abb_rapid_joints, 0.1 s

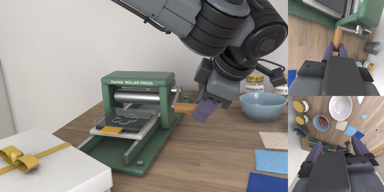R joints 13 -9 -29 97 26 -106 62, 459 -2 264, 4 19 -98, -83 -54 -13, 94. L joints 23 30 -85 89 25 -85 151, 388 202 72, 39 46 -80, 90 0 44, 21. Torso joints 743. Camera -149 114 278, 89 35 -30, 35 -93 -6
T_ROB_R: MoveAbsJ [12.5,-8.7,-28.8,96.6,25.7,-106.1,61.6], vmax, fine, tool0;
T_ROB_R: g_MoveTo 94.0;
T_ROB_L: MoveAbsJ [23.4,30.2,-84.9,89.0,25.3,-85.5,150.7], vmax, fine, tool0;
T_ROB_L: g_MoveTo 21.0;
Set_torso [743.1];

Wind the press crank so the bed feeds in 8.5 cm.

T_ROB_R: MoveAbsJ [12.6,-8.8,-28.8,96.5,25.7,-106.1,61.6], vmax, fine, tool0;
T_ROB_L: MoveAbsJ [25.9,33.1,-86.0,96.7,26.6,-91.3,149.7], vmax, fine, tool0;
T_ROB_L: g_MoveTo 17.0;
